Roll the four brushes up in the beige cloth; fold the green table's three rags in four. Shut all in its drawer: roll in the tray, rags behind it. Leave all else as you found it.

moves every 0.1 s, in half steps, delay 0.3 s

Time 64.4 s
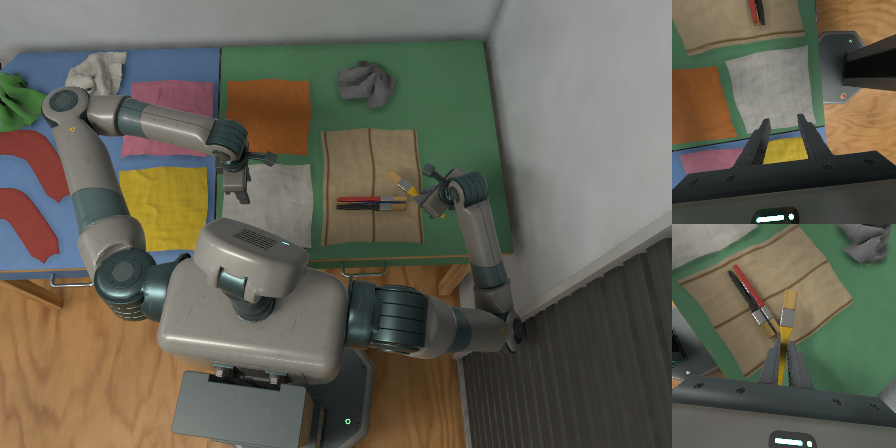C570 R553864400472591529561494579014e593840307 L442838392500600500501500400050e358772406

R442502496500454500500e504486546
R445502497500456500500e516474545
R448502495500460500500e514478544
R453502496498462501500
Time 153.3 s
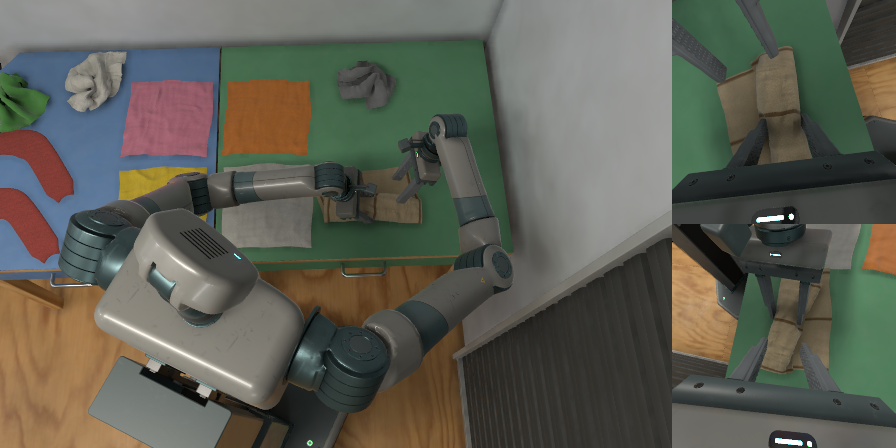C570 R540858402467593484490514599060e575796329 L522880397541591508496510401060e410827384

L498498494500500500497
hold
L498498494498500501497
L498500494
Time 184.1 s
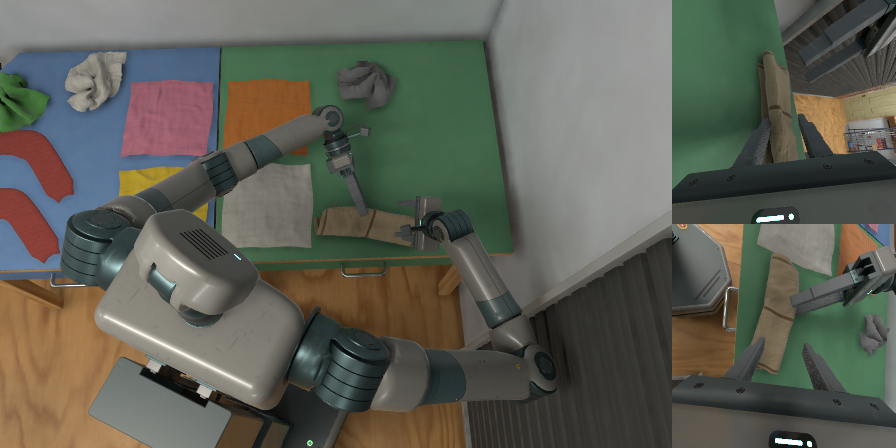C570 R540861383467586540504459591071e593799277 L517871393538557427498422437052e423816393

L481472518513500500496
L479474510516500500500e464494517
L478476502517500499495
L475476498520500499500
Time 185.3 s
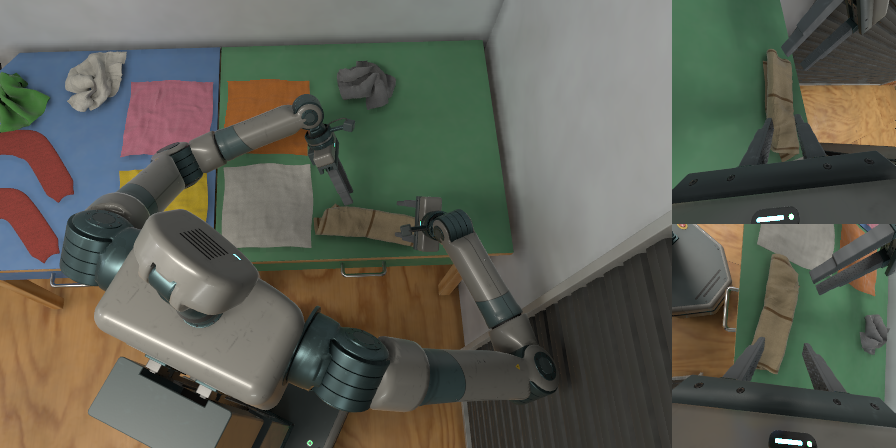C570 R540861383467586540504459591071e593799277 L505859397539578452496449414040e400816398

L446482495537500498500
L459486495527500498500
hold
hold
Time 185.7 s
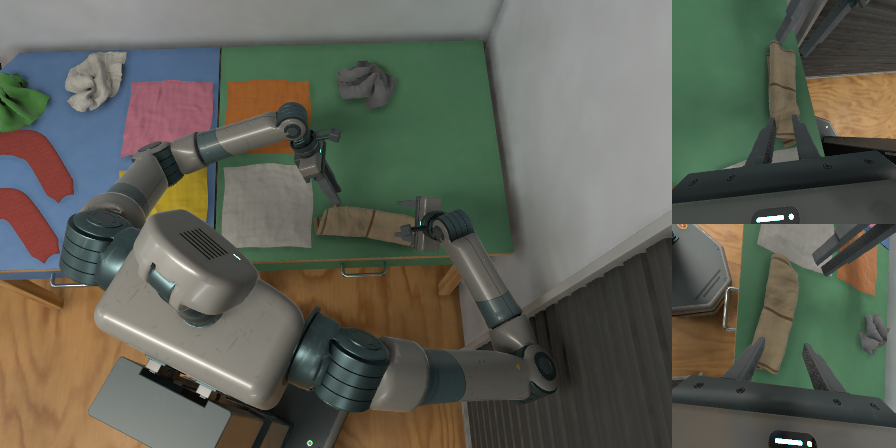C570 R540861383467586540504459591071e593799277 L497857396539587470497468405030e389816398

hold
hold
hold
L499498498
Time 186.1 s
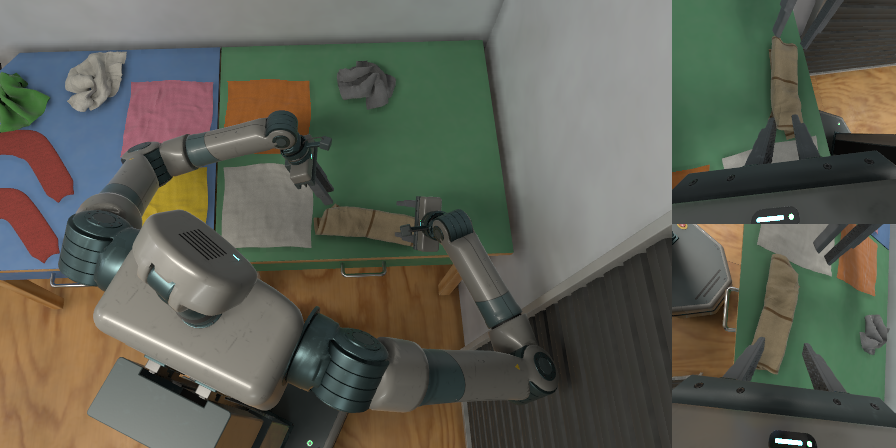C570 R541861383467586540504459591071e593799277 L494856396540588475496474403030e386816398

hold
L500500500
hold
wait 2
R503494503490502501495 L531516482513502500523
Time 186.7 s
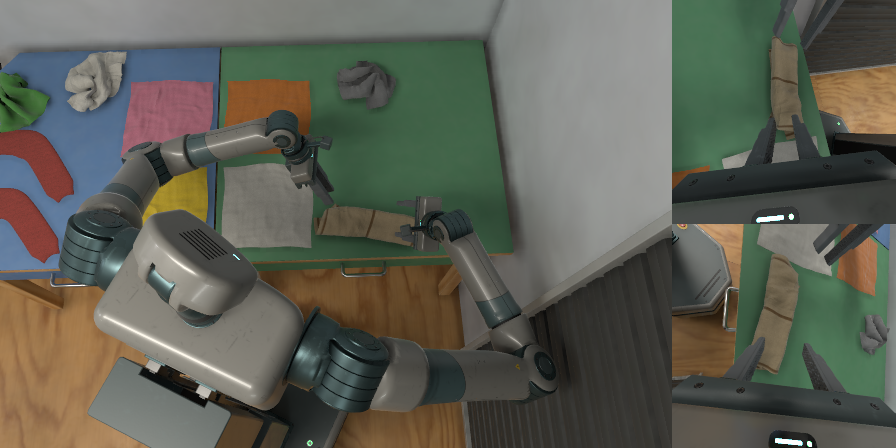C570 R540861383467586540504459591071e593799277 L494856396540588475496474403030e386816398

R506492508479502500500 L563534466527504498540
R509488511472504500495 L585548452534506497534
R510490512470504502500 L586552454536504496529
R509492511473504502495 L573548462529504497500
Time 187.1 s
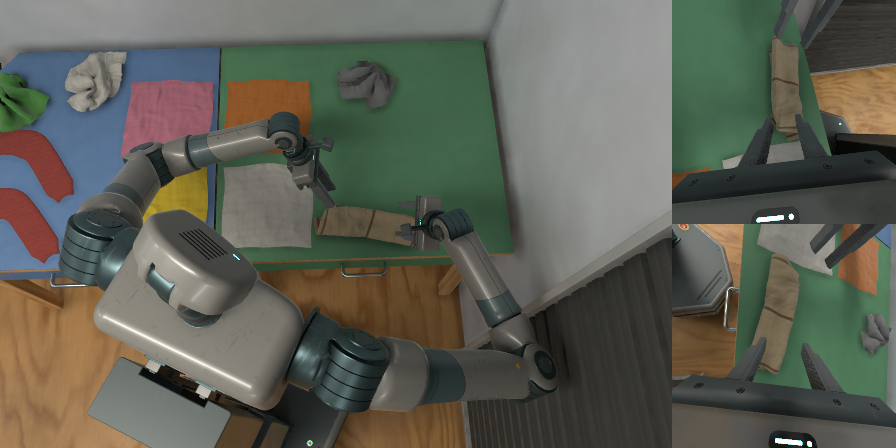C570 R541860384467588534505466594061e593798280 L500860393540590482495482402076e390817397

R506492510474502501500 L559546471522502498500
R503494510477502501495 L543542483
R502496512480502501500 L531540490507500499500
R502498512482502500495 L523538496
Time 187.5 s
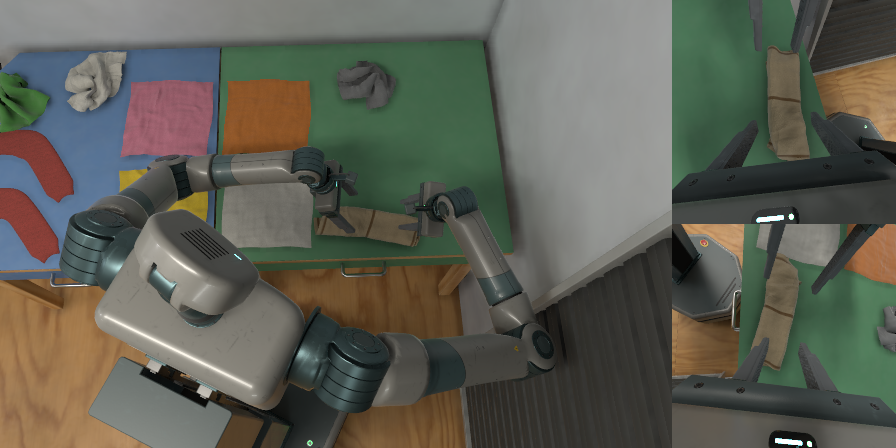C570 R543859386467592522507479598056e592797290 L512867388541591494493497400099e401822392

R501498510482500500500 L519536497
R499500511484500500495 L516534497
R499502511486500502500 L512532498
R499502511487500500495 L509528498
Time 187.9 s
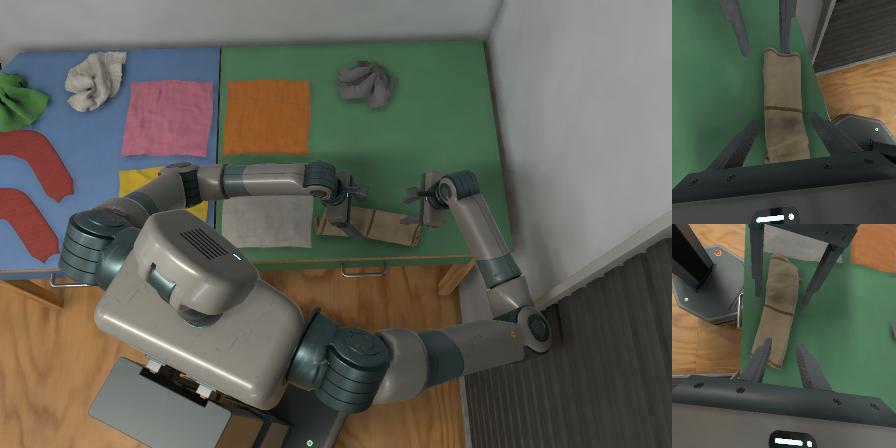C570 R544859388467594510508492599041e591797298 L517875386541591497492500400099e405824388

R499502511489500499500 L504524499
R495500507493498501495 L502516499
R497500503
R497498500500500500495
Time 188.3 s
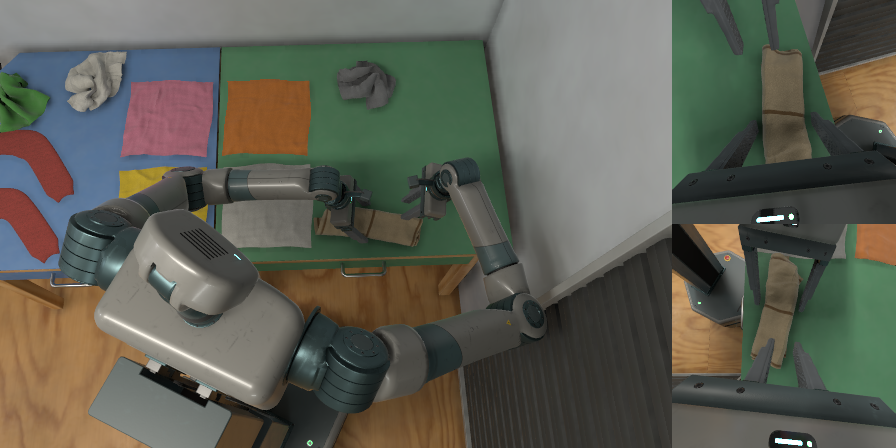C570 R544860390466594504508499600036e589796305 L519879386541591497493500400099e407825387

hold
R499498498502500499495
hold
R497498500500500500495
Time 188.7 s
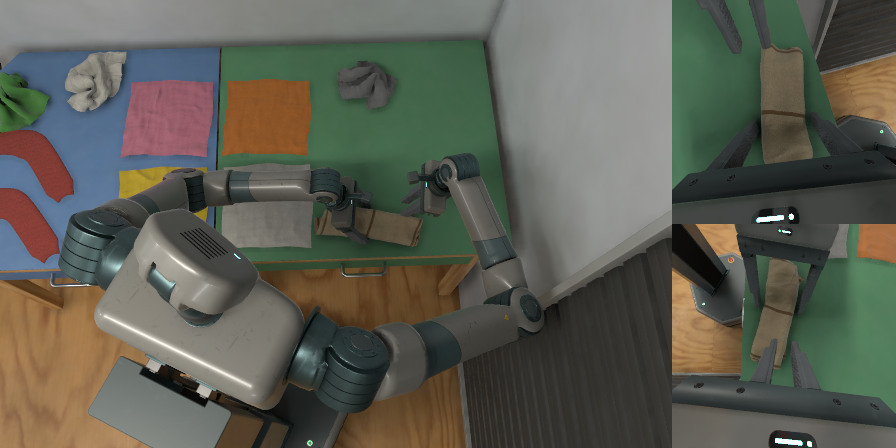C570 R544860390466594503508500600021e588796306 L519881386541591497493500400099e407826386

hold
R497498500500500500495
L496498498500500500497
L496498495
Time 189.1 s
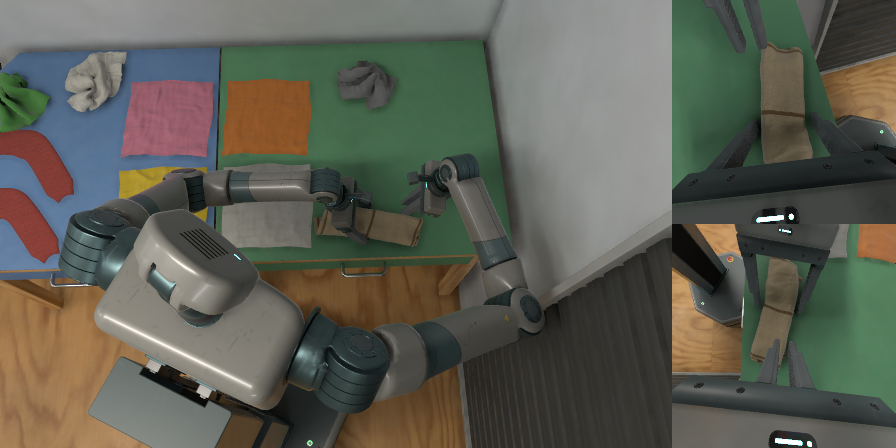C570 R544860390466594503507500600011e588796306 L519881386541591497493500400099e407826386

L496498493500500500497
L497498490
L498498488500500500497
L498498488
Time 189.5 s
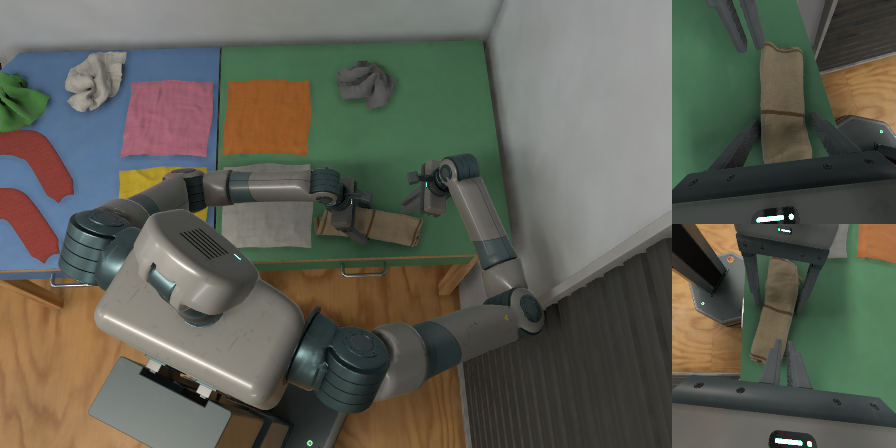C570 R544860390466594503507500600011e588796306 L519881386541591497493500400093e407826386

L498498488500500500497
L498498491
L496498493500500500497
L496498493
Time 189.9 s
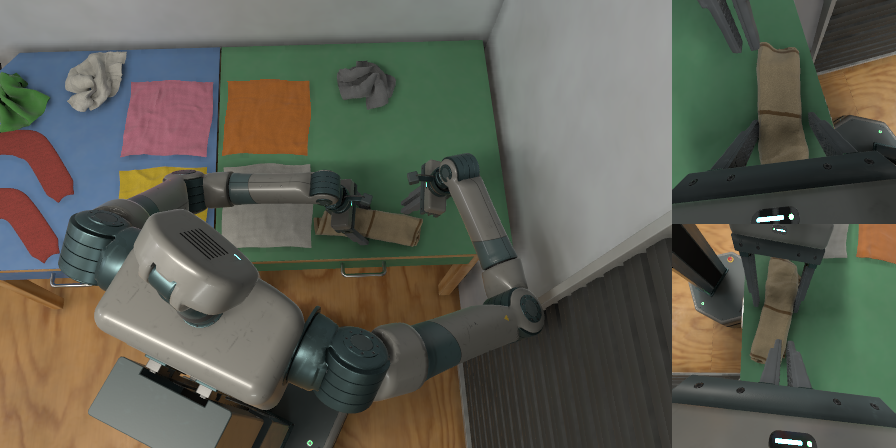C570 R544860390466594503507500600011e588796306 L519881384540591497493500400087e407826385

L496498493500500500497
L496498493
L498498491500500500497
hold
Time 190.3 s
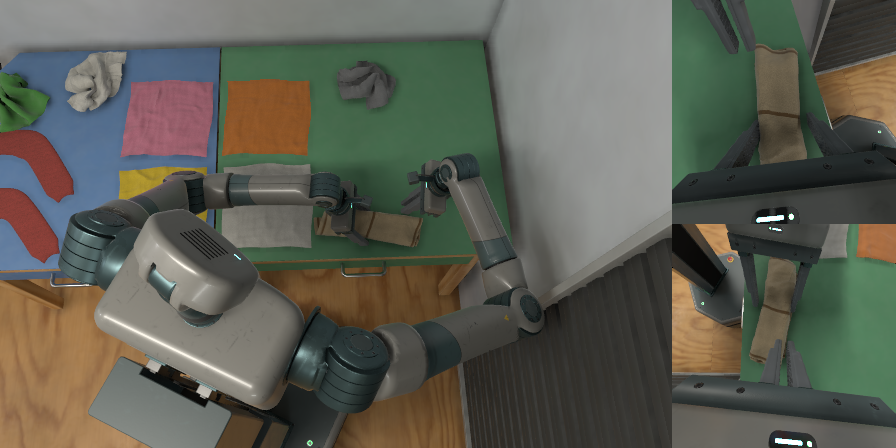C570 R544860390466594503507500600011e588796306 L519881383540591497493500400081e407827385

L496498493500500500497
L498498494
L496498493499500498497
hold
